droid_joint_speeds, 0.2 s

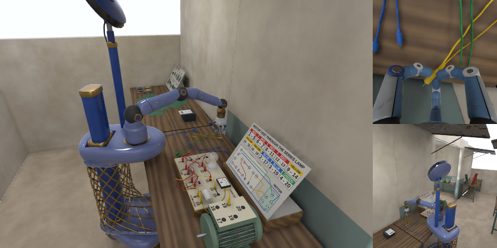R joints -41 75 -33 47 35 65 -72, 615 306 61, 0 0 -100, 4 100 0, 7, tips 0 -14 130, 7 7 129, -7 7 129. Torso joints 584. Base. Camera 405 -1095 909, -3 88 -48, 100 4 1

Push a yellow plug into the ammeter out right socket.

[-0.02, -0.17, -0.01, 0.12, -0.04, 0.05, -0.03, 1.00, 0.000, 0.000, 0.000, 0.000, 0.000, 0.000, 0.000, 0.000, 0.000, 0.000, 0.000, 0.000, 0.00]
